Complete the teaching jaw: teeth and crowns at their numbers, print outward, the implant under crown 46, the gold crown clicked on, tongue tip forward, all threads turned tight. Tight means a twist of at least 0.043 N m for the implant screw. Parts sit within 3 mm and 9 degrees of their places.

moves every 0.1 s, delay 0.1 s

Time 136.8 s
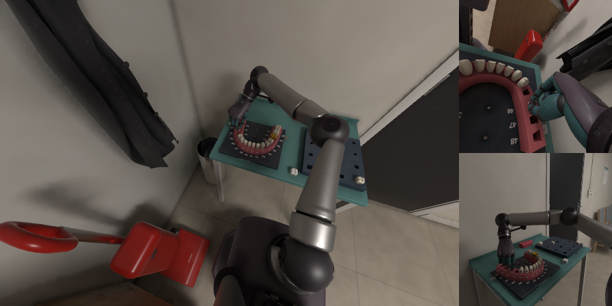C557 R514637378500600500420500440001t514534624i517555626m506544569r490540561l479540555e578583321

R501499500500568500500
R501499500500570500500m500500497r500501497l500500498
R501499500501570501500
R501500499501569500500t505517495m500500497l500501499
R501501499501567500500
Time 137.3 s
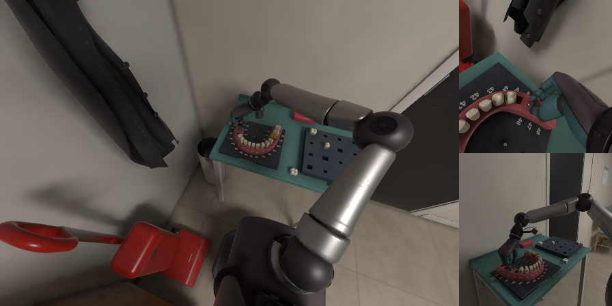C557 R514637379501600499405501531001t514534624i517555626m506544565r491541557l479540552e589563304

R502501498501562500500m500501498r499501499l500501499
R502500498501555500500
R502500498501549500500e422468471
R502500498501545500500
R502500498501544500500e436489483
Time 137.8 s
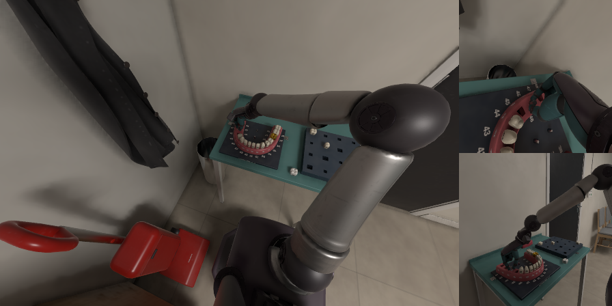C557 R514637379500600499463501593001t513535624i517556626m506545563r490542556l478541551e560538288

R502499498501544499500t507516495r500501500l500501500
R502499498501547499500
R502500498500554498500
R502500498500562498500
R502500498500568498500
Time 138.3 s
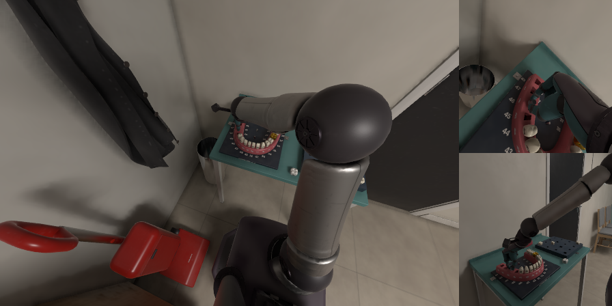C557 R515637379499600499521501598001t515535624i517557626m506545563r490543556l478542551e536535283

R501500497500570498500e458529527
R501500497500570498500
R501500497500567498500
R500500497499557499500
R500500497499544499500t502512496i501488496
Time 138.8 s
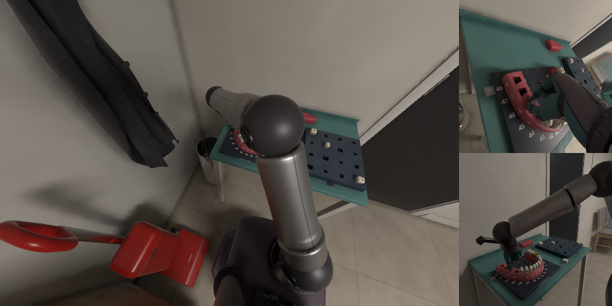C557 R516637379499600500596501528002t517534625i517556626m506545563r490543556l478542551e519547294

R500500497499529499500t501504499i500497499
Rt500499500i500501500
R500500498499496500500t500497500i500504500
R500500498499478500500t500495500i500507500m500500501
R500499499500458500500t500493499i499510499m500500502r500499504l500500503
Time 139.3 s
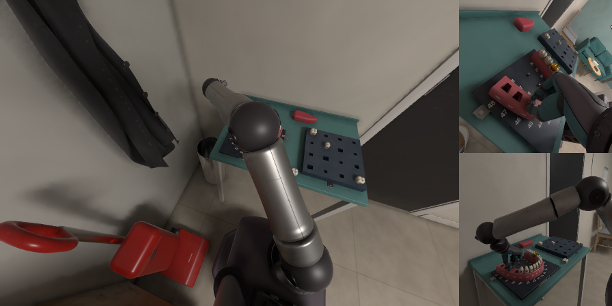C557 R516637379500600500599500488004t516532625i517557626m506545562r490543556l478542551e515555300

R500498499500444500500t499496500i498507500m500499507l501498505
R499498499500436500500t499500500m500499504r500498507l501497504
R499498499500432500500i499500500m500498505l501498504
R499499499501431501500m500499504r500499505l500500503
R499499498501432501500m500499504r500500502l500500503
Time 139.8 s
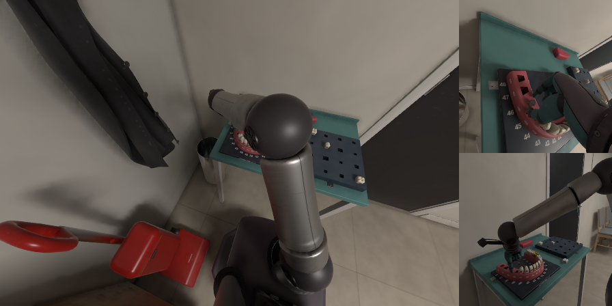C557 R516637379500600499585501553014t516527625i515567626m506544568r490541562l479540556e523542288

R499498498501438501500m500500503r500500502
R499498498501444501500m500500502
R499499499501450501500m500500502e556497506
R500499500501453501500m500501502
R500499500501455501500i500499500
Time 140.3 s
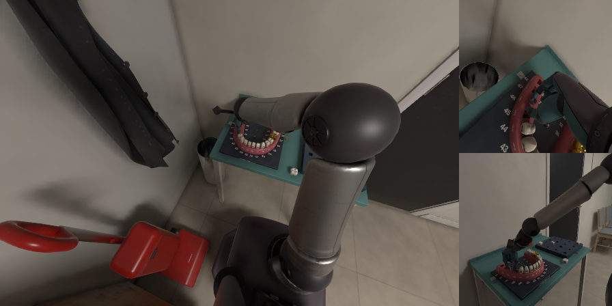C557 R515637379500600498502502600011t515528625i515566625m507543573r490540566l479539559e543535283

R500499499501456501500
R499499499500452501500
R500498499500448501500
R501497499500442502500
R502497499500437502500
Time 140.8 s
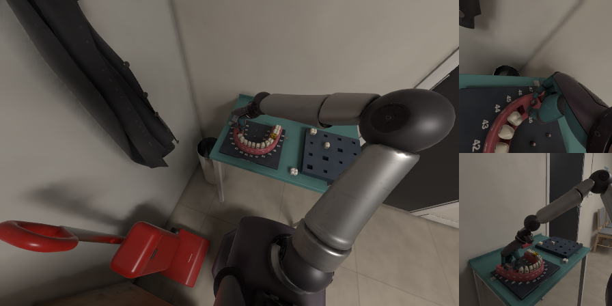C557 R514637379502600499438502579011t515528625i515565625m507543574r490540566l479539559e574545293

R503497499500433502500e545583547
R503498499500431502500
R502500499499430501500
R502501498499431501500
R501501497499438500500
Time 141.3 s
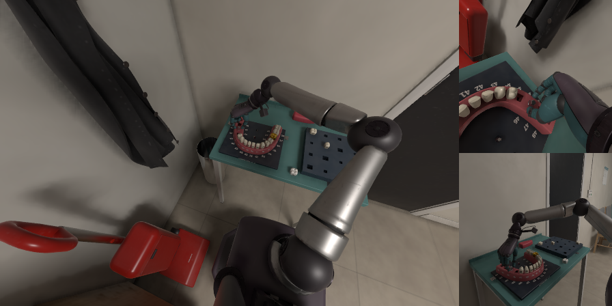C557 R514636379500600501400501495011t515528625i515565625m507543574r490540566l479539559e591575311

R501500497498449500500t500502500i500499500
R501500497498464499500t499506500i500495500
R501500497499477499500
R501500498499488499500t500505500i501495500
Rt500501500i500495500
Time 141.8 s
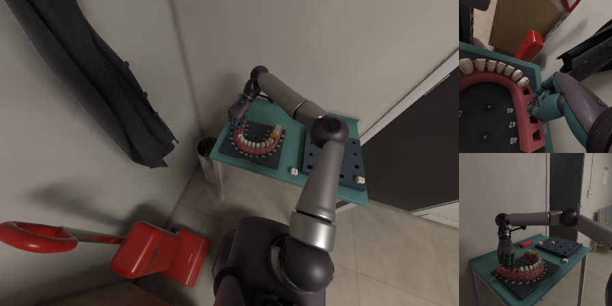C557 R514637378499600500427500432006t515532625i515561626m507544574r490540566l479539559e576585323

Ri500495500
Ri500495500
Rt501506499i501496499
Rt501512497i501492497m500500498r500500498l500500499
Rt502518494i503486494m500500497r500500497l501500497
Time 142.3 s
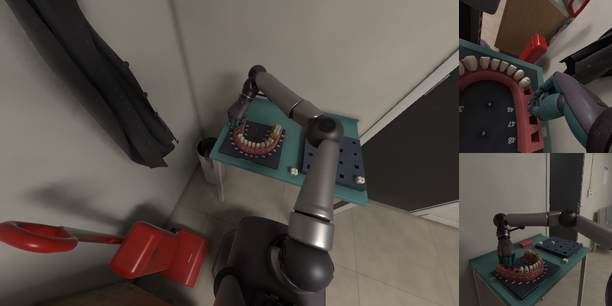C557 R514637378500600500430500429002t515533625i516557626m507544574r490540566l479539559e574586324

Rt502518494i503485494m500500497
R500499498500507500500t502518494i503484494m500500497r500500497
R500499498500519500500m500500497r500500497l501500498e521497491
R500499499501537500500m500500497l500500498
R500499499501554500500m500500497r500500497l500500498
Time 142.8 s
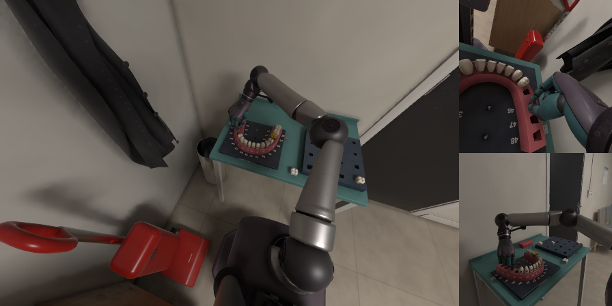C557 R514637378500600500421500438001t514534625i517556626m507544569r490540561l479539555e576585323

R500499500500566500500m500500497l500500498
R500499500500572501500
R500499500500574501500t503518494m500500497r500501498l500501498
R501500499501575501500
R501500499501570501500
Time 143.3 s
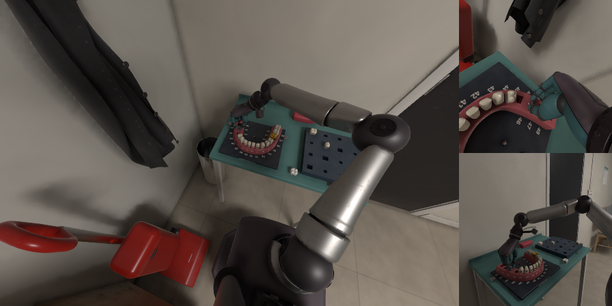C557 R514637379502600499405502530001t514534625i517556626m507544565r490540558l479540553e591568306

R501501499501562501500t504518494m500501498r500501498l500501499
R501501499501555500500
R502501499501549500500
R502500499501546500500t506517494r499502499l500501499
R502500499501543500500e425480479
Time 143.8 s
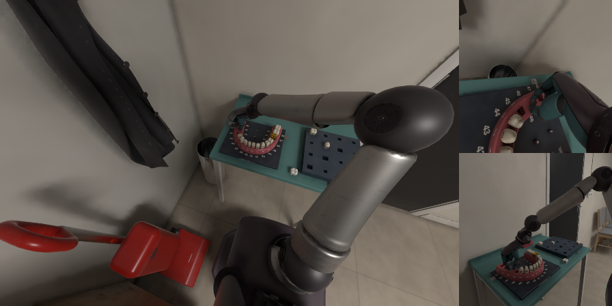C557 R514637379500600499461501592001t513535624i517556626m507545563r490542556l478541551e566540290

R502500499501543499500
R502500499500547499500
R502500498500552498500
R502500499500558498500e448511503
R502500498500565498500
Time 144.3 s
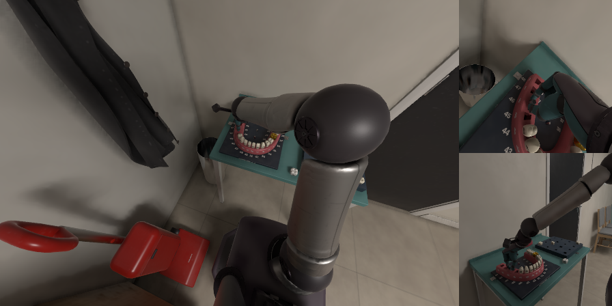C557 R515637379498600499528502596001t516535624i517557626m507545563r490543556l478542550e538535283

R502500498500571498500
R501500498500574498500
R501500497499575498500
R500500497499574498500
R500500497498568498500
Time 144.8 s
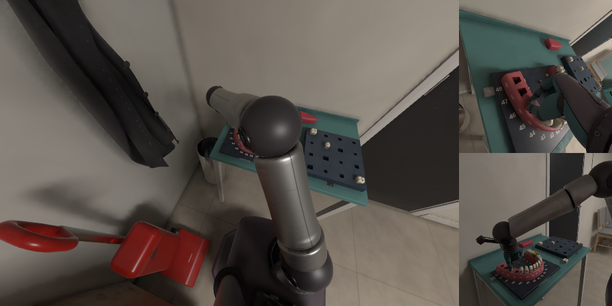C557 R516637379498600501594502535002t517533625i517555626m507545563r490543556l478542550e520545292

R500500497498557498500
R500500497498542499500t501510497i500492497
R500500497499526499500t501501500i500499500
R500500498499509500500t500498500i500502500
R500500498499489500500t501497500i501504500
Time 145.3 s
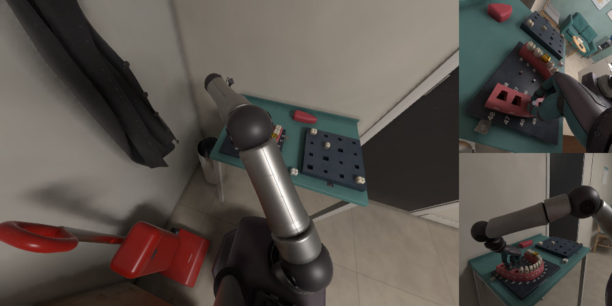C557 R516637379500600501591500458004t516532625i517556626m507545563r490543556l478542550e514561305

R500500499499469500500t501494500i500510500m500500502r500499502l500499501e503480483
R500499499500450500500t500495499i499509500m500499505r500498504l500499503
R499499499500436500500i498506500m500500506r501497505l501498506
R499499499500428500500t498501500m500500506r500499506l501499504
R498499499500425500500t499502500m500500503
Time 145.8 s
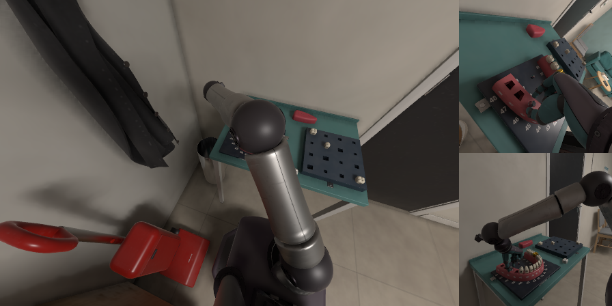C557 R516637379499600500599501515014t516526624i516565625m507544568r490540560l478540555e516552298

R498499499500424500500i499500500m500500502r500500504l500500502
R498499498501426500500m500500502r500500502
R498499498501432500500t500501500r500500502
R498499498501437501500m499500502r500500502l500500502
R499500498501444501500m499500502
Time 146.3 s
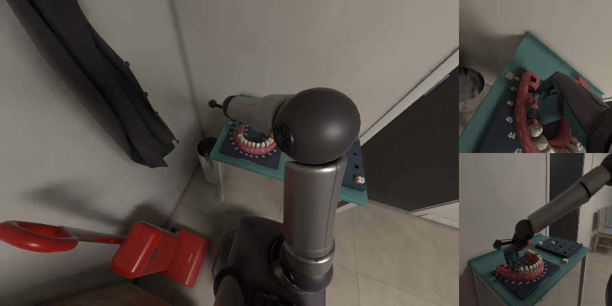C557 R515637379500600499544501590012t515528624i515566625m507544571r490541565l478540557e531537284

R500500499501451501500
R500500499501456501500m500500502l501499501
R500500500501457501500e575515520
R500500499500455501500
R500499499500453501500
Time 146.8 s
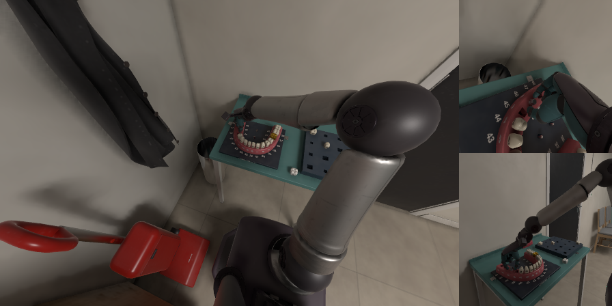C557 R515637379501600500466501594012t515528624i515567626m506544574r490540566l479539560e555536286

R499499498499450501500
R500498499499442502500i500498500
R501498499499434502500
R503498499499428502500
R504498499499425502500
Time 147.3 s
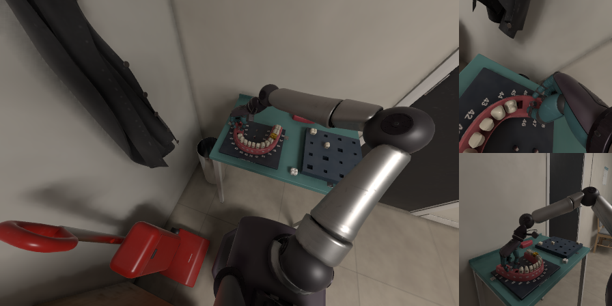C557 R514637379502600500408502539011t515528624i515565626m506544574r490540566l479539560e588558300

R503499498499424502500i500501500
R502500498499427502500
R502501497498438501500
R502500497498452500500t500505500i501495500
R502500497498469500500e468517518
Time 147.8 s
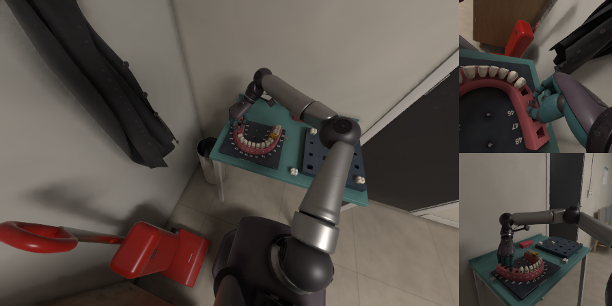C557 R514637378500600501418500442011t515528624i515565626m506544574r490540566l479539560e582583320

R502499498499482500500i500494500
Ri500494500
Rt499499500i500495500
Rt500499500i501494500
Rt500505499i501496499
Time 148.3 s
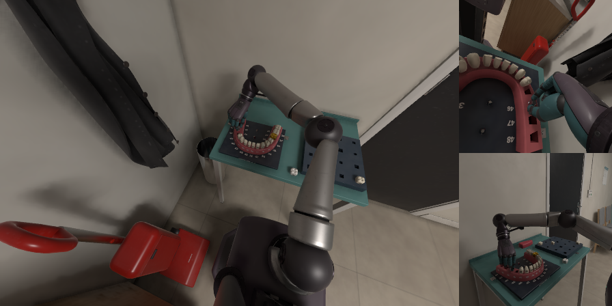C557 R514637378499600500433500426004t515532625i516558626m506544574r490540566l479539560e574586324

Rt501511497i502490496m500500498r500500497l500500498
R501500499t501516495i502485493m500500497
R501500498500507500500t501516495i502484493m500500497r500500497l501500497
R500499498500518500500i503484494m500500497r500500497l501501497
R500499499500535500500m500500497r500500497
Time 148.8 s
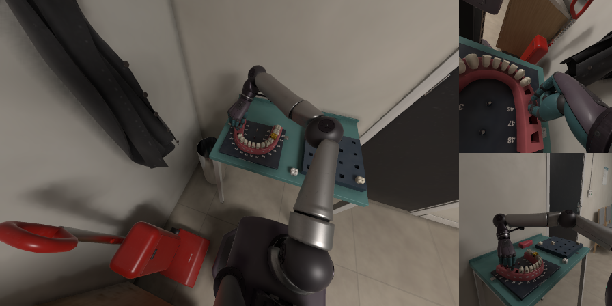C557 R515637378500600500430500429001t515534624i516556625m506544571r490540563l479539557e574586324

R500499499500551500500t503516495m500500497r500500497l500500498e545480474
R500499500500562500500m500500497r500500497l500500498
R500499500500568501500
R501499500500571501500i502485494m500500497r500501497l500501498
R501499499500572501500
